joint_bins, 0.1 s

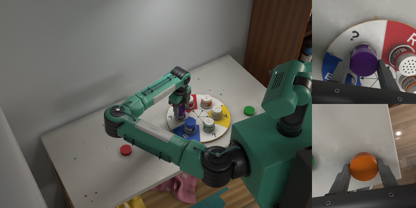R joints 89 63 -105 128 -100 78 -113, 435 -272 16, 0 1 -100, 0 -100 -1, 50. L joints 91 39 -98 105 89 -83 96, 565 158 65, 0 -1 -100, 51 -86 0, 50. Torso joints 574. Base. Camera -598 686 1465, 65 -23 -73, -38 -92 -4

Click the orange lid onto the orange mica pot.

128 128 128 128 128 128 128 89 128 128 128 128 127 128 128 162 128 128 128 128
